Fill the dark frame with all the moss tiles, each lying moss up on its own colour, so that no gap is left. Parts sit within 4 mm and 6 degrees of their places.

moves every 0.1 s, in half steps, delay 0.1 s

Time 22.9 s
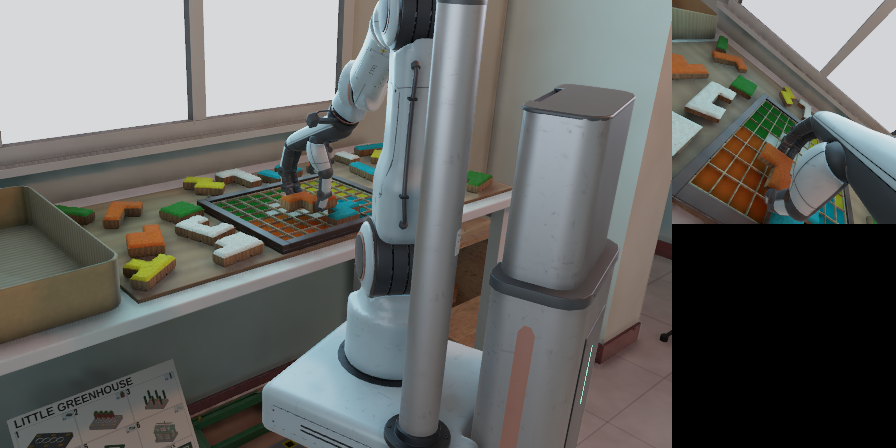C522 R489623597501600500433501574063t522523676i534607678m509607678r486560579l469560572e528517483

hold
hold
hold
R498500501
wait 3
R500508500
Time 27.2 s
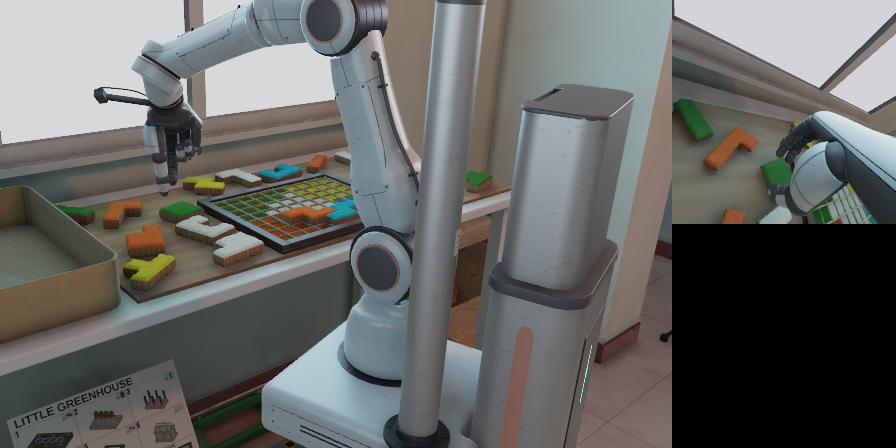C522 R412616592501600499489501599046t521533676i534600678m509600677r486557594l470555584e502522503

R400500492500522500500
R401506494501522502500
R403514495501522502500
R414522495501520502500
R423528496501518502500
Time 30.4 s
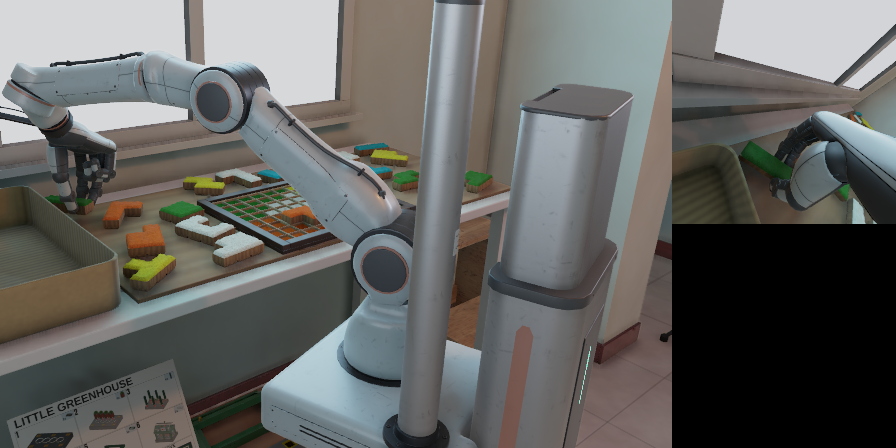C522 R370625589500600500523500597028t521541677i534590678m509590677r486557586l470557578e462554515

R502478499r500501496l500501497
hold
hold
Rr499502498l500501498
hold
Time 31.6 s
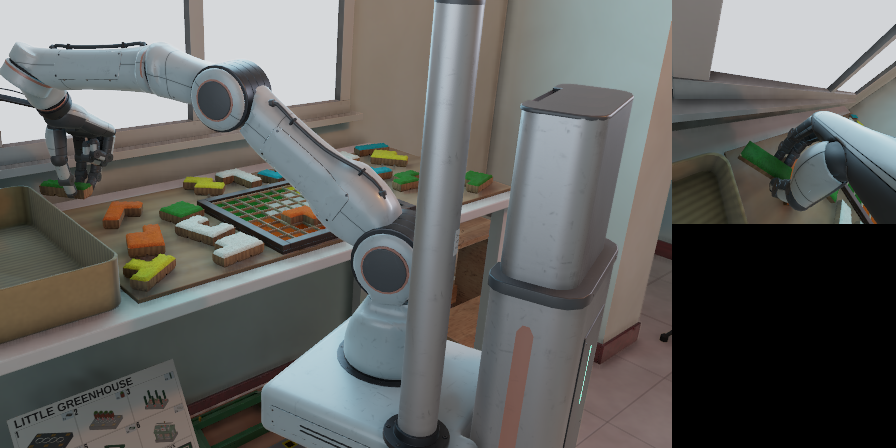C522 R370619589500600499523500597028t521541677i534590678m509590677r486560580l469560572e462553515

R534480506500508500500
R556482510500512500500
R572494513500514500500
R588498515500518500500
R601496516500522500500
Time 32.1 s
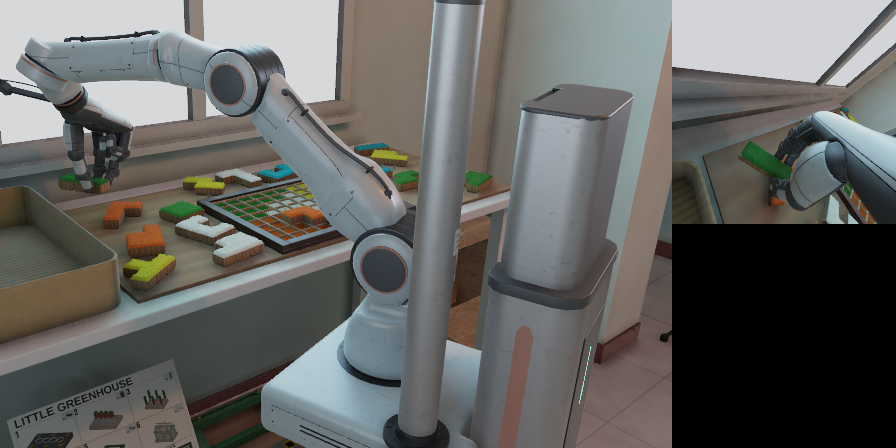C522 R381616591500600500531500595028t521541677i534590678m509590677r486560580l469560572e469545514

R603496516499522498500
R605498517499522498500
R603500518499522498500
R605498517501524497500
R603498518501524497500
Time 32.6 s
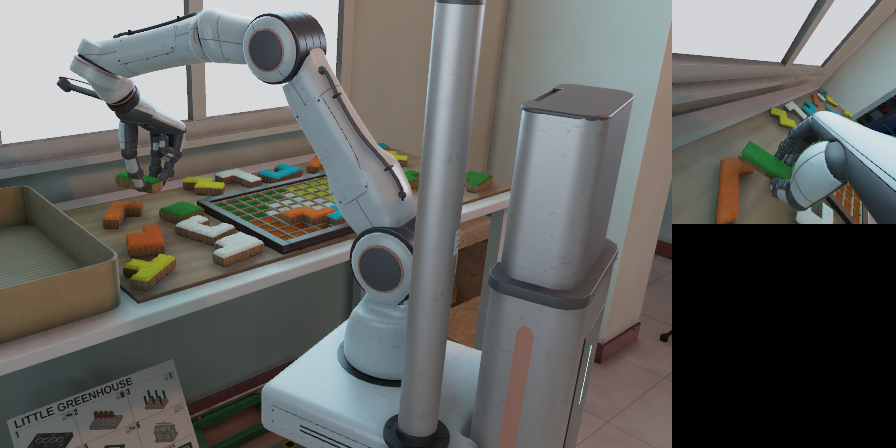C522 R409616596499600500550501587028t521541677i534590678m509590677r486560580l469560572e484533512

R603498518499522498500
R604498519499522496500
R602498518499522496500
R592508516499520498500
R580518514499518498500
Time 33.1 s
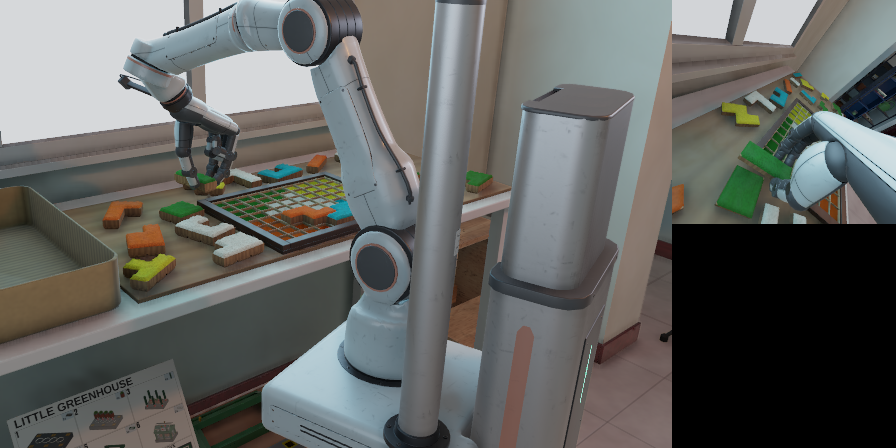C522 R437616601500600500567501574028t521541677i534590678m509590677r486560580l469560572e497526511

R557520510499514498500
R536518505501508497500
R518516502501504497500
R508514499
R503510501
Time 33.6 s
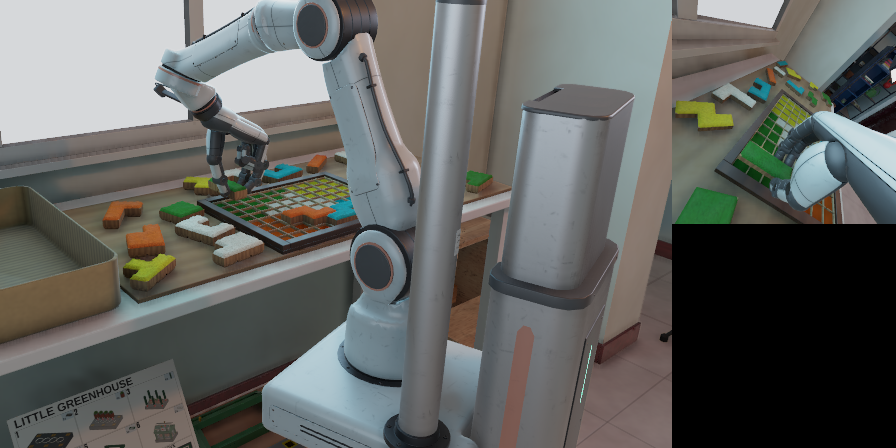C522 R450621604500600500574500567028t521541677i534590678m509590677r486560580l469560572e501525511

R502506499
hold
hold
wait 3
R499498498
hold
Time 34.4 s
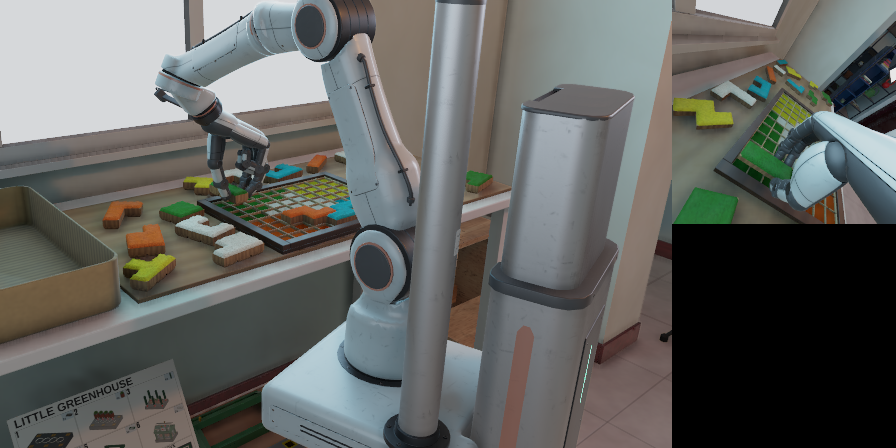C522 R451623604500600500575500567028t521541677i534590678m509590677r486560580l469560572e500525511

hold
hold
R501500497
R502504495500502500500t503521494i498488496m500492497r500501499
R503510497
R502514499
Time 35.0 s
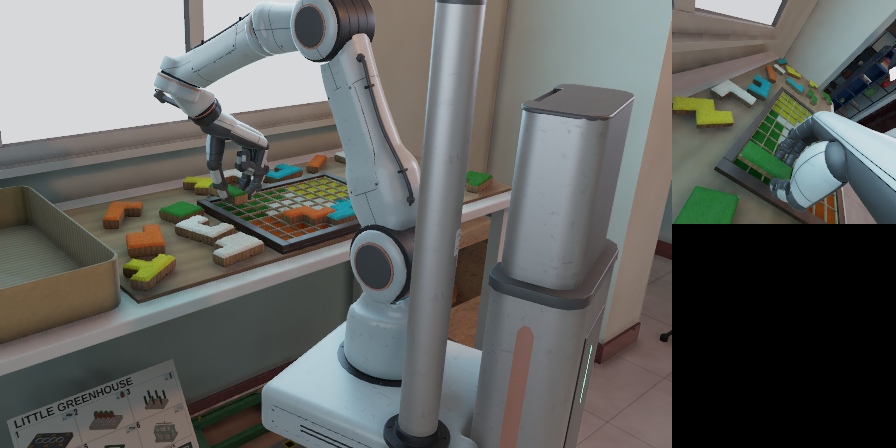C522 R451624603501600500575500566028t521541676i534590678m509590677r486560579l469560572e500525511

R502520499
R502522499
R502516499
R502508499t502516496i498491498m500494498
R501506497t501505499i499497499m500498499
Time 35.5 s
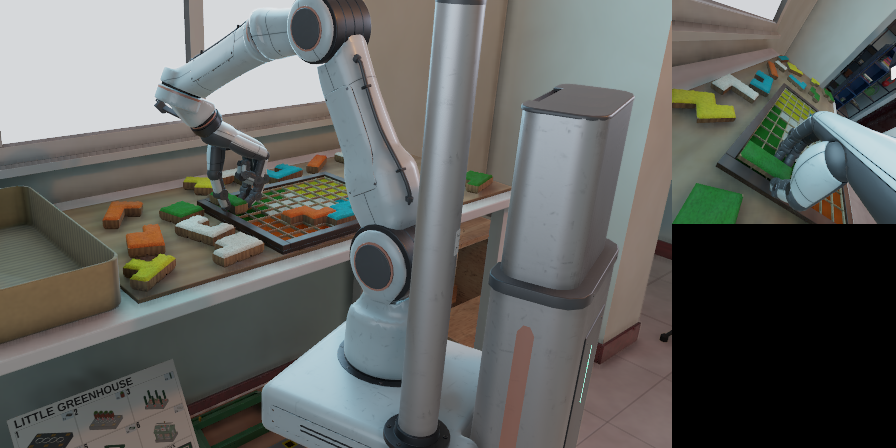C522 R451629604501600500575500566028t521541676i534590678m509590677r486561579l469560572e499526513

R501504497t500499500i500501500m500501500
Rt500498500m500501500
R502502499t500498500i500501500m500501500
Rt500497500i500502500m500502500
Rt500494500i500506500m500505500r500499502l500499502
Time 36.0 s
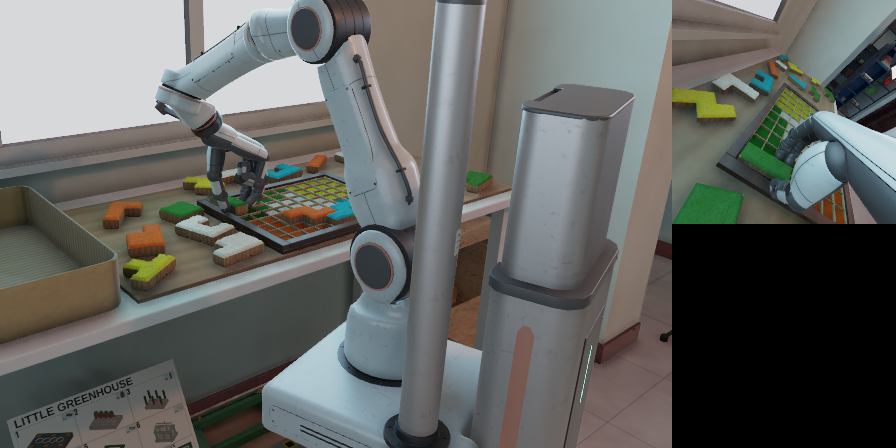C522 R451630604500600500575500566032t521539676i534592678m509593678r486561579l469560572e499526513

Rm500505500r500496504
Rt500494501i500503500r500497509l501497507
R501492497t500495501m500501500r500499506l501498504
R501482497r500500504l501498508
R502466493t501500500r500500503l501499506
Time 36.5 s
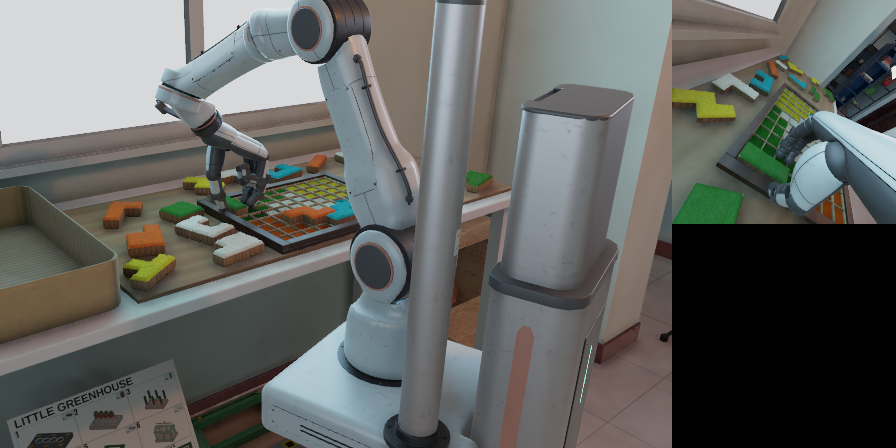C522 R451629603500600499575500566044t521533677i534598678m509598678r486557587l469557578e499526513

R502456489500498500500t500501500i500501500m500501500l501499506
R502454478t500496500i500507500m500506500r500500503
R505460464500496500500t500490500i500512500m500512500r500500503
R506468450500496500500t500485500i500516500m500516500r500500503
R508476439500494500500t500486500i500513500m500514500
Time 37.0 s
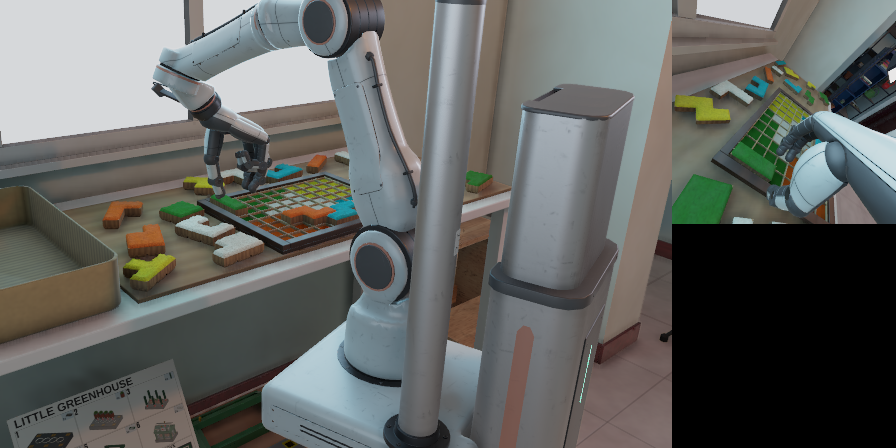C522 R451618597500600500573500568059t521526677i534607678m509607678r486557592l470555585e503523507

R508486432498494501500
R509494430498494501500r500500501
R508498428497494499500
R507498431499494498500
R508506432498494501500
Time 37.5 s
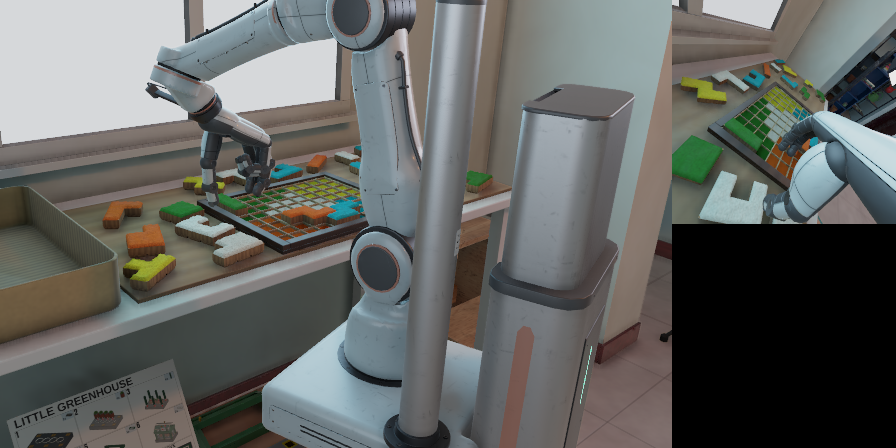C522 R453616579500600500569500572081t521515677i534617678m509618678r486557594l470555585e513519496

R508516432498494501500
R508524439497494499500
R505526447497494499500
R504526460
R505524474498498501500
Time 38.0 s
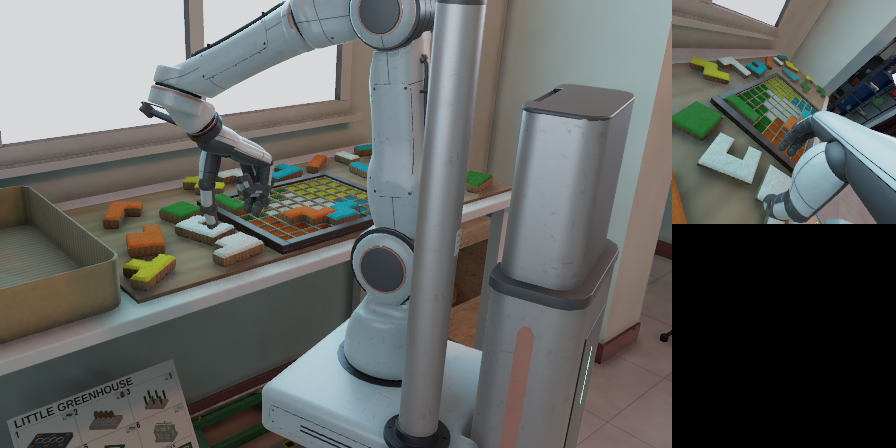C522 R455621562500600500565500576081t521515677i534617678m509618678r486557594l470555585e521517489

R503522486
R502514493
R501508497
hold
hold
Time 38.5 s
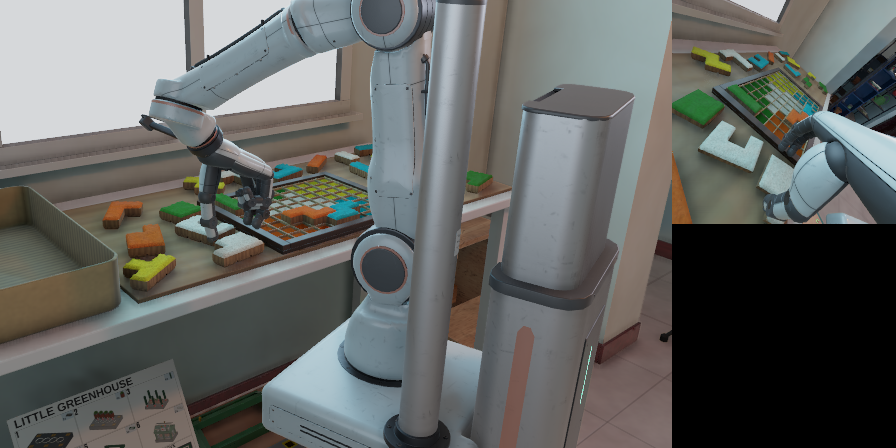C522 R455626559500600500565500576081t521515677i534617678m509618678r486557594l470555585e521517489

R501514502t500502500i500499500m500499500
R501530502t500505500i500495500m500495500
R501534502
R500524500t500505500i500495500m500495500
R502514499t500504500i500494500m500495500
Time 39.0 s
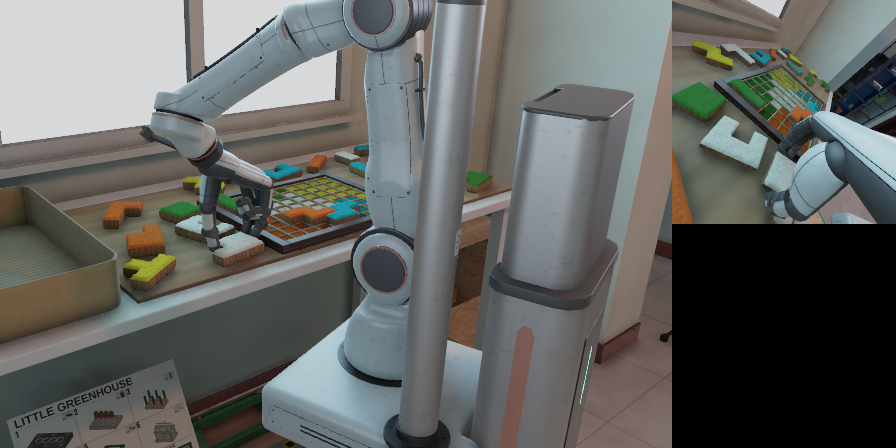C522 R455632559500600499565500576073t521519677i534613678m509613678r486557594l470555585e518517490

R502508499t500504500m500495500
Rt500504500i500494500m500495500
R500498500t500500499i500499500m500499500
R500488500t501508499i499496499m499497499r500500498l500500498
R502476499t501516498i499493499m499494498r500500496l501500496
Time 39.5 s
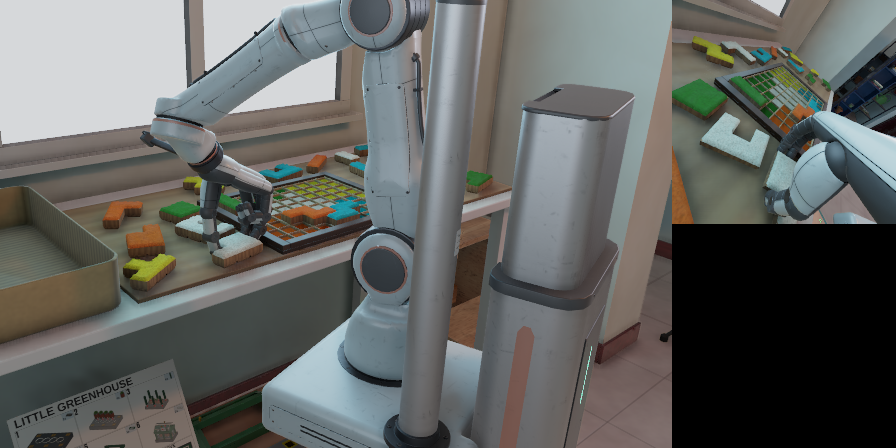C522 R455633559500600499565500576067t521521677i534608679m509609678r486557594l470555585e517517491

R503450501t501522497i499490498m499491497r500500496
R501432502r500500496l501501496
R500440500t501521497i499488498m500490498r500500496l501501496
R502464499r500500496
R502484499r500501496l500501497
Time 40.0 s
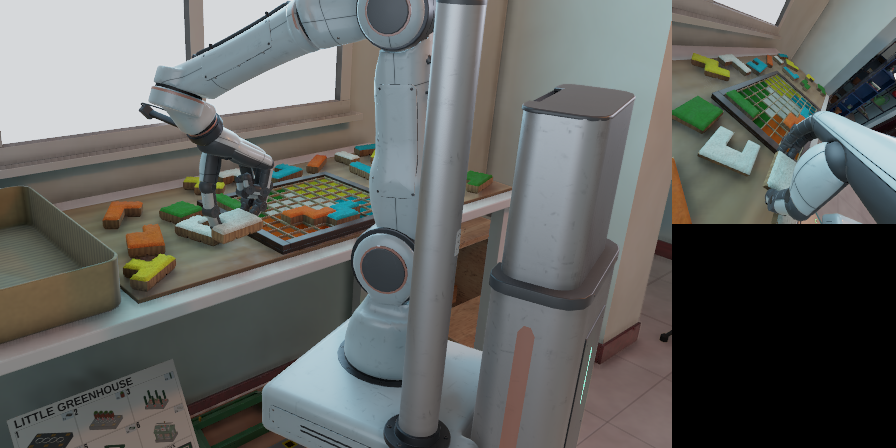C522 R455620559500600500565500576063t521523677i534607678m509608677r486557587l470556578e523517488

Rr500501496l500501497
hold
Rr499501496l500501497
hold
hold
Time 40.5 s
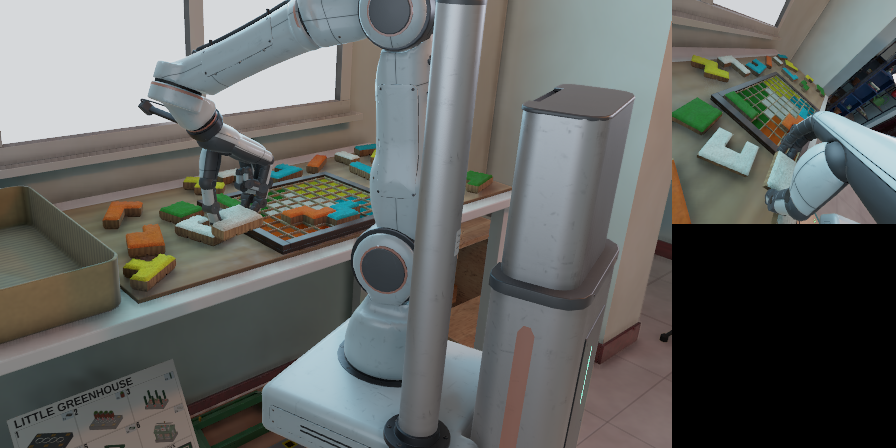C522 R455619559500600500565500576063t521523677i534607678m509608678r486558581l470558574e523517487

R501500502r500502499l500501499
hold
hold
Rr499502499
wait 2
R509488512
R518478525
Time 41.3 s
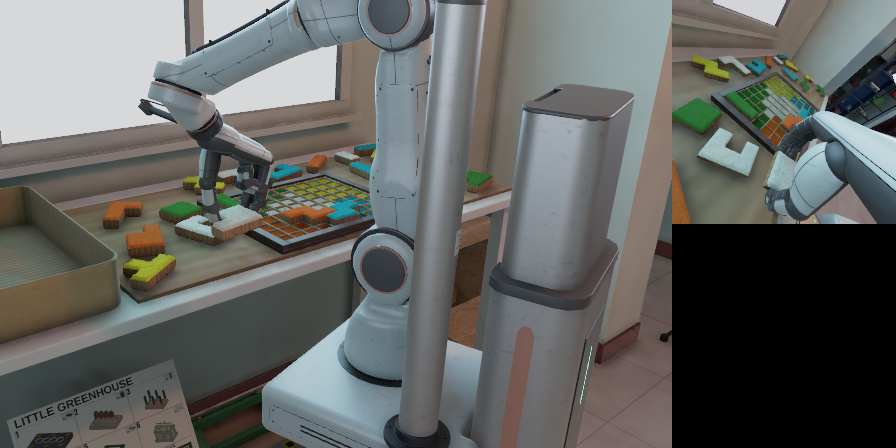C522 R455619560500600500565500576063t521523677i534607678m509608678r485561580l469559573e523517488

R531482541500502500500
R541494555500504500500
R548500567500504500500
R555498575502504499500
R557498579502506499500
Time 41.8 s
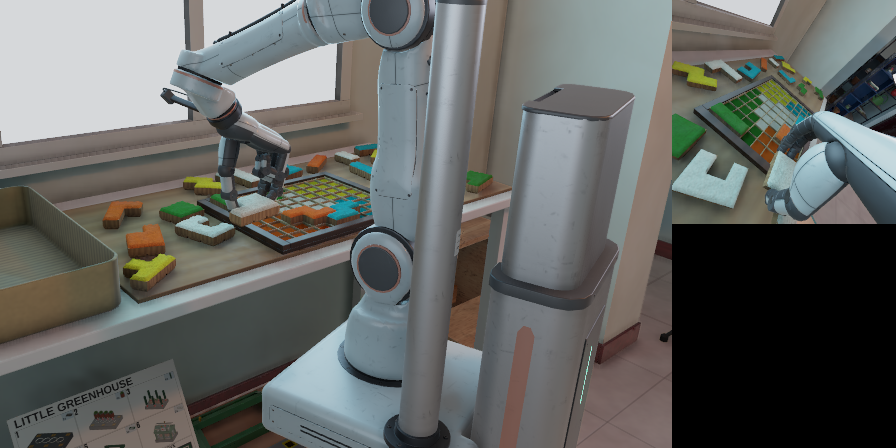C522 R464616572500600499566501575063t521523677i534607678m509608678r485561580l469559573e524517488

R557498581502506499500
R557500581502506499500
R559498580504506499500
R558498578504506499500
R557498579504506499500
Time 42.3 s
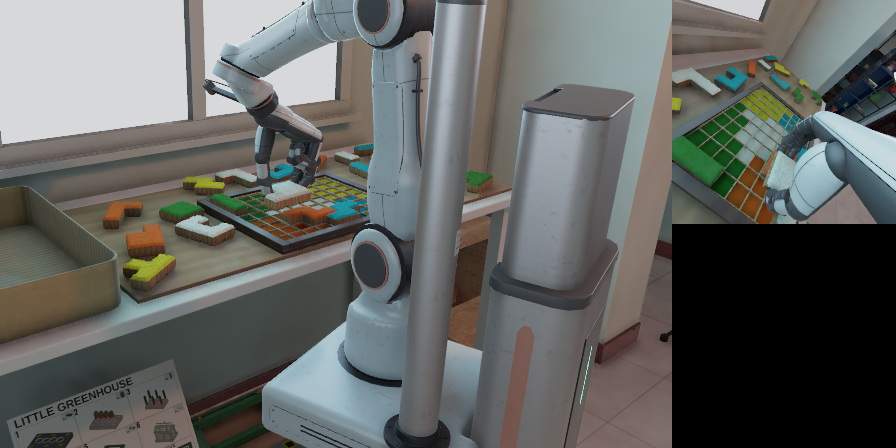C522 R479616594499600498570502571063t521523677i534607678m509608678r485561580l469559573e522517493

R557500581
R557502579504504499500
R551512570504506499500
R545520560
R532522543502502499500
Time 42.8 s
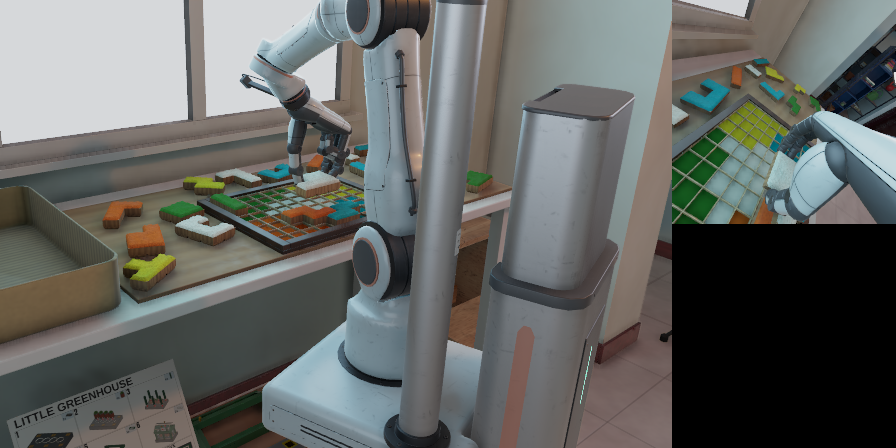C522 R494617615499600499573501568063t521523677i534607678m509608678r485561580l469559573e519519503

R519518527502502499500
R510516513
R503514503
R500510500
R499506498
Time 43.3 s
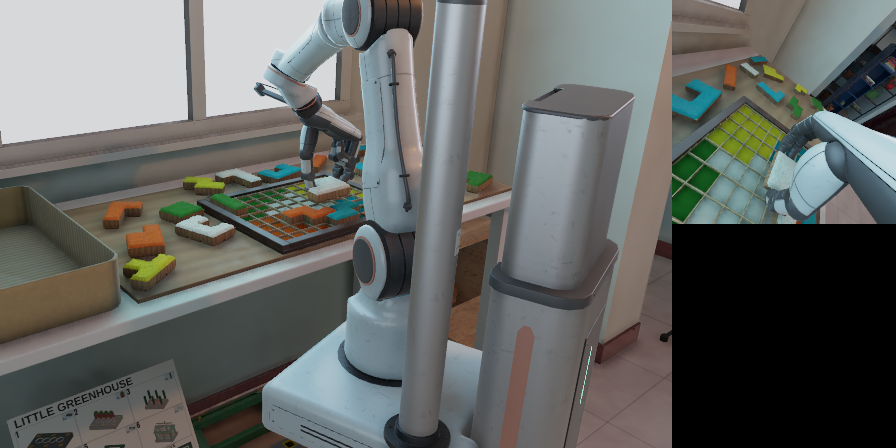C522 R499623623500600499574501567063t521523677i534607678m509608678r485561580l469559573e517521509

hold
R499500498
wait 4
R501498497
hold
hold
hold
R500500496500504500500
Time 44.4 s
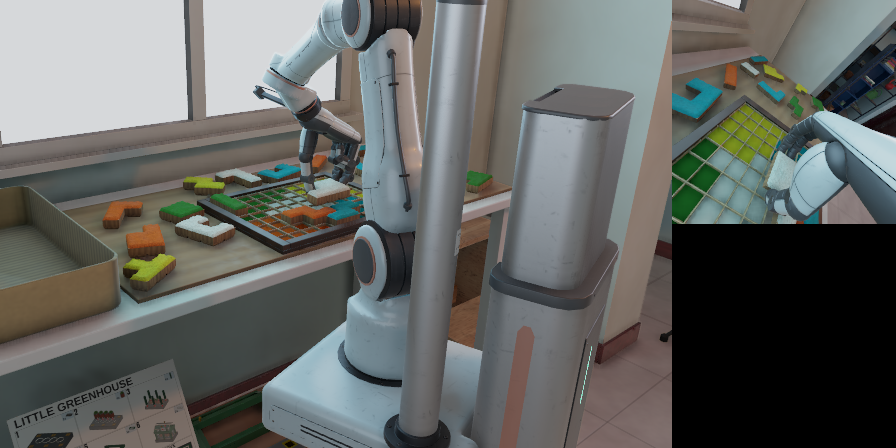C522 R499624623500600499574501567063t521523677i534607678m509608678r485561580l469559573e517521509

R500502496500506500500
R501508497
R501514497
R502520495
R503524492
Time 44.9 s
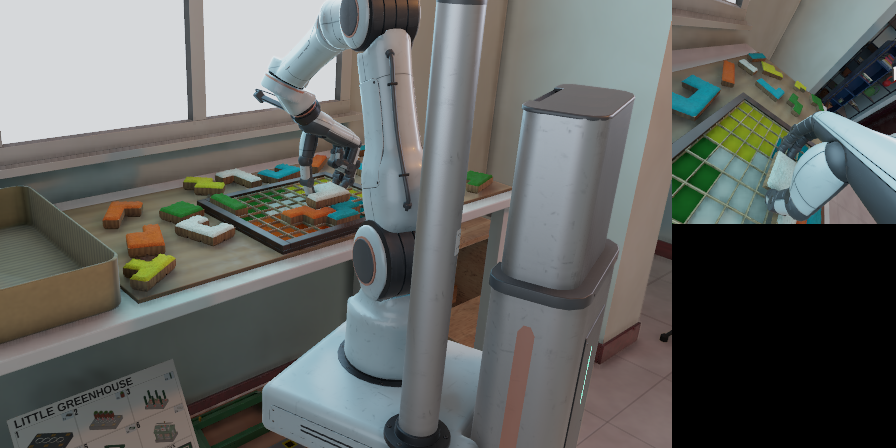C522 R499626622500600499576501565063t521523677i534607678m509608678r485561580l469559573e517521510

R504522494
R503516497t500516498i499492499m500493499
R501510497t500505500i500497500m500498500
Rt500499500i500501500m500501500
R501502497t500499500i500501500m500501500
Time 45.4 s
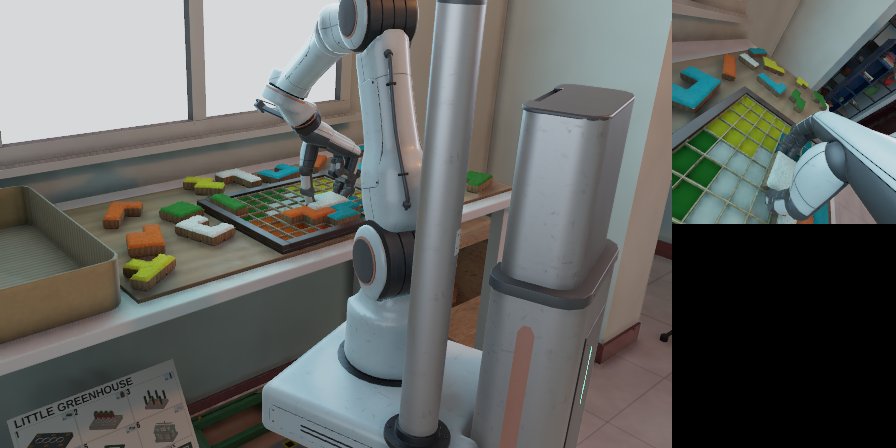C522 R500631621500600499576501565065t521522677i534608678m509608678r485561580l469559573e516521511

Rt500498500i500502500m500502500
Rt500498500i500502500m500502500
Rt500495500i500506500m500506500r500499502l500499502
Rt500497500m500507500r500500505l500500504
R500498500t500499500m500507500r500498505l500499505
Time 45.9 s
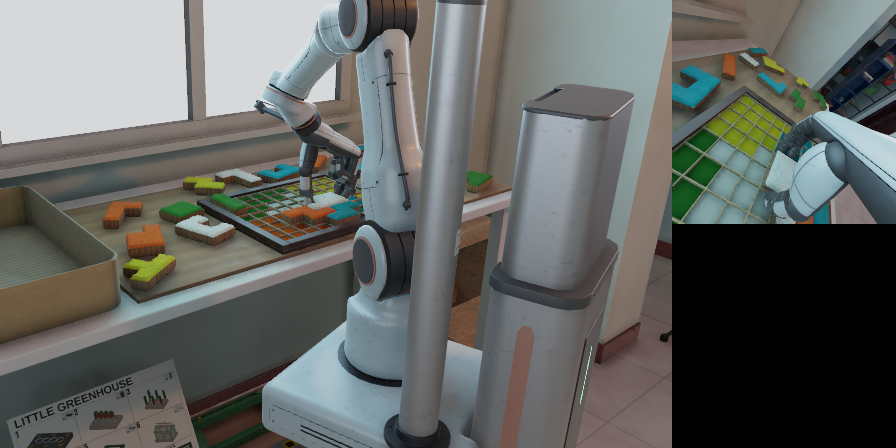C522 R500631621500600499576500565074t521517677i534612678m509613678r485560581l468559574e516521511

R500490500r500497509l501499505
R500478500m500501500l502497507
R498464505m500498500r500501505l502498504
R495456510t500499500i500502500m500499500r500500503l501498504
R488456524500496500500t500493500i500508500m500505500r500500503l500500502
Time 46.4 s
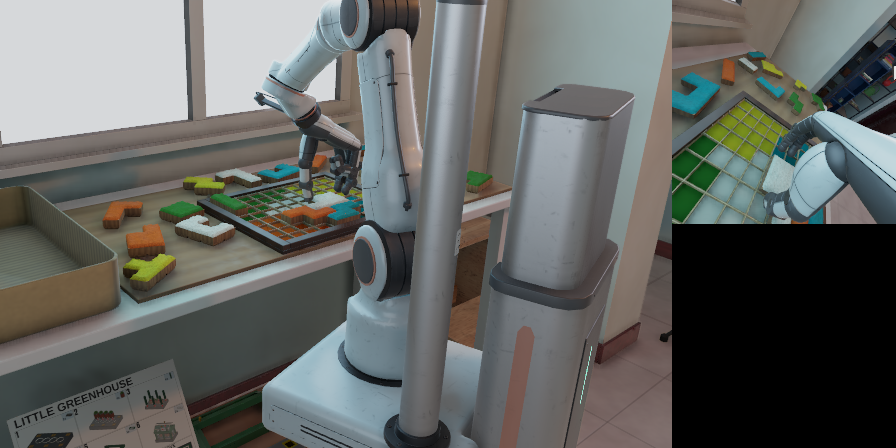C522 R499626622500600500576500565077t521517677i534615678m509616678r486558591l470556582e517521510

R479462538500494500500t500488500i500513500m500512500r500499502l500500502
R471472557500492500500t500484500i500516500m500516500
R463478570500488500500t500487500i500513500m500513500r500500501
R460482578500488500500
R459484581502488499500
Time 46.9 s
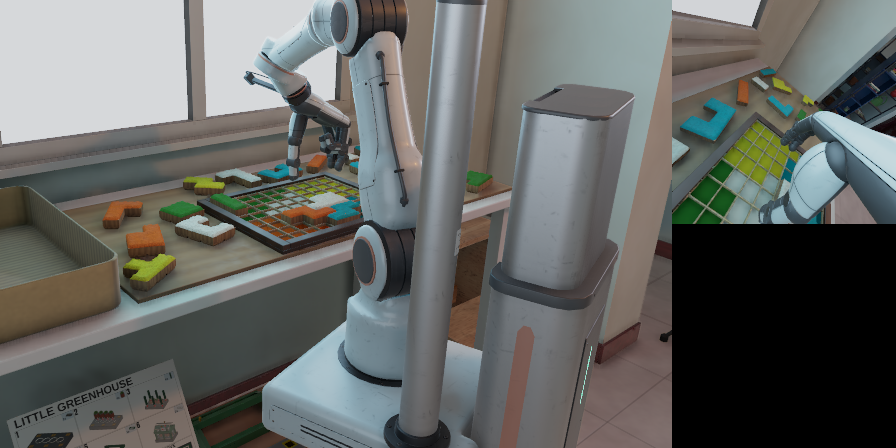C522 R492617636500600499570501571113t521500677i534634678m509633678r486557594l469556584e513524518

R459490581503488501500
R457496581503486501500
R458506579503486501500
R458516579503488503500
R464522572503490503500
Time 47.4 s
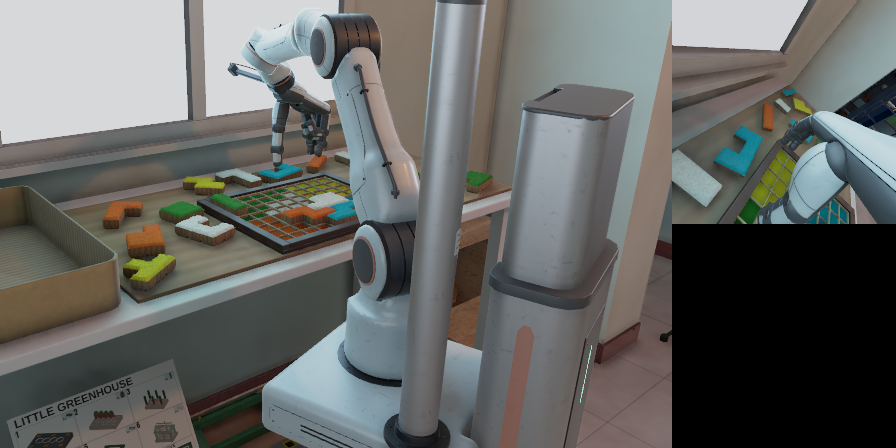C522 R480617659501600498561501579115t521498677i534635678m509635678r486557594l469556584e506536535

R468526562503490501500
R475526546504492500500
R484526530
R491518516503498503500
R496512506
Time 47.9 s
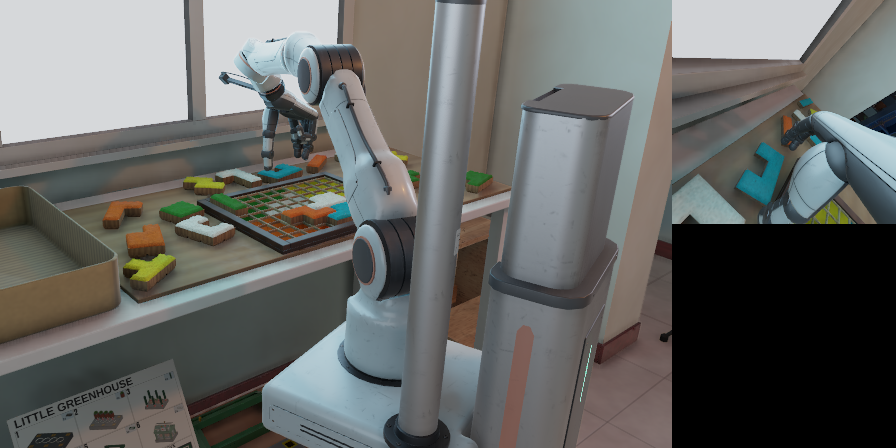C522 R473624672501600499556501583115t521498677i534635678m509635678r486557594l469556584e500550548

R500504500
hold
hold
R499514498m500499500
R499530498t500504500i500496500m500495500
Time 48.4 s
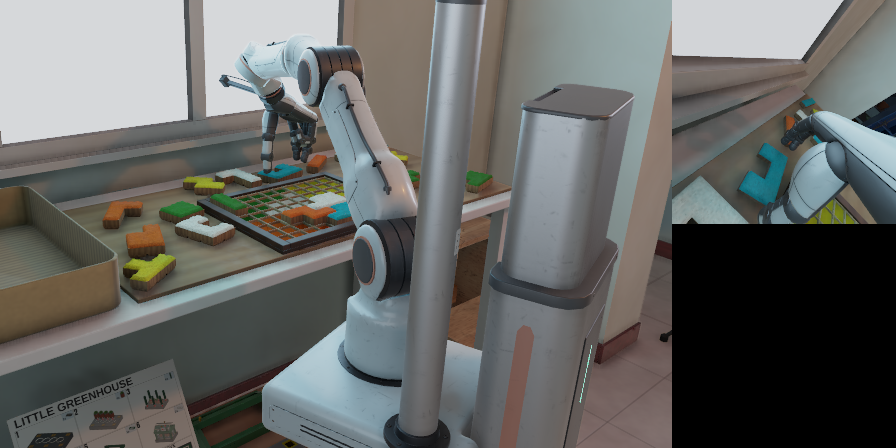C522 R472626673500600499556501583115t521498677i534635678m509635678r486557594l469556584e500550549

R499534496
R499522498t500504500m500495500
R499512498t500504500i500496500m500495500
R501506497m500495500
Rt500503500i500496500m500495500
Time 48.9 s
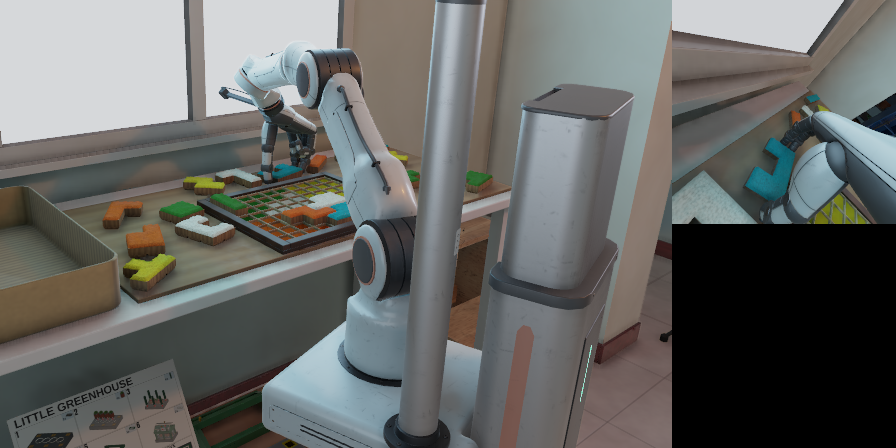C522 R472633673500600499556501583104t521504677i534629678m509628678r486557594l469556584e500552550

R501496497t500499500i500496500m500501500
R501488497i500496500m500501500
R501474497i500501500m500499500
R499448498t500509500i500499500m500495500r500500498l501500499
R501430497t501517500i499495500m500492499r500500496l501501496
